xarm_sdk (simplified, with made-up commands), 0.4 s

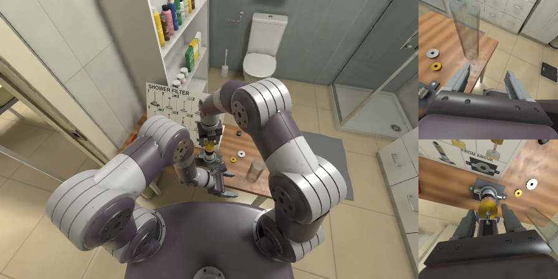R 427 -2 180, 0 0 -100, 19 -98 0, 58. L 256 -101 109, 5 -79 -62, -100 -6 -1, 78. Base. Head 0 56. Camera 13 0 817, 56 0 -83, 0 -100 0
right.set_servo_cartesian([427.4, -2.4, 180.4, -179.9, -0.2, 10.8])
right.set_gripper_position(521)
left.set_servo_cartesian([255.6, -100.7, 108.7, -179.2, -52.0, -87.1])
left.set_gripper_position(704)
base.move(0.0, 0.0, 0.0)
head.move(-0.1, 56.0)

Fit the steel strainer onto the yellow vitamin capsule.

right.set_servo_cartesian([434.8, -34.8, 228.8, -180.4, -0.4, 5.7])
left.set_servo_cartesian([255.3, -100.6, 108.8, -179.2, -52.0, -87.1])
head.move(0.0, 55.9)
